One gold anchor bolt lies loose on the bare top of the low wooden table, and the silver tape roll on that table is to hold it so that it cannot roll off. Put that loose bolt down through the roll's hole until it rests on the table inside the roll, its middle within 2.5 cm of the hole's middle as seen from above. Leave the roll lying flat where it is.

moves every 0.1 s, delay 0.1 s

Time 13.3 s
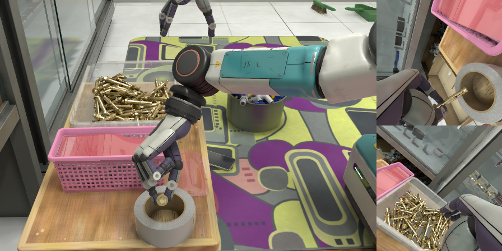C534 R499581472500600500400500495093t515490622i521603619m504605623r487605619l472601598e570542541 L490617371524583449596486523000t516455621i516435622m507466571r493472564l483469557e568546359

L500514505
L500519507
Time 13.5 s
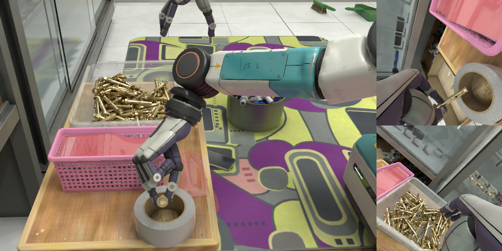C534 R499581472500600500400500495093t515490622i521603619m504605623r487605619l472601598e570542541 L491618371524583449596486523000t516455621i516435622m507466571r493472564l483469557e568546360

L499520508499500500500
L499520507
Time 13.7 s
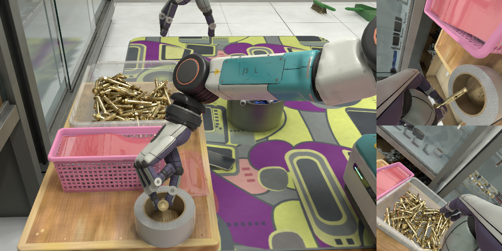C534 R499581472500600500400500495093t515490622i521603619m504605623r487605619l472601598e570542541 L491622373525583449596486523000t516455621i516435622m507466571r493472564l483469557e568548363

L499520507
L500519506
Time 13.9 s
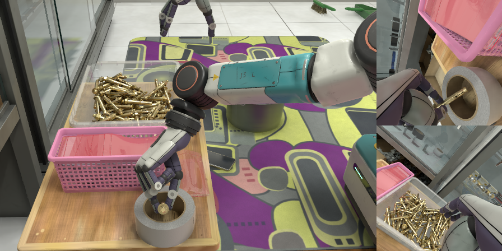C534 R499581472500600500400500495093t515490622i521603619m504605623r487605619l472601598e570542541 L490626374525582449596486523000t516455621i516435622m507466571r493472564l483469557e567549366

L499516505
L499514504
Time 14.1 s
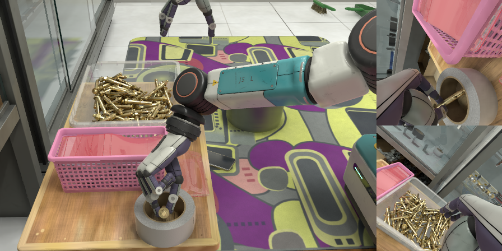C534 R499581472500600500400500495093t515490622i521603619m504605623r487605619l472601598e570542541 L491630376525582449596486523000t516455621i516435622m507466571r493472564l483469557e567550369

L499512503
L499510503
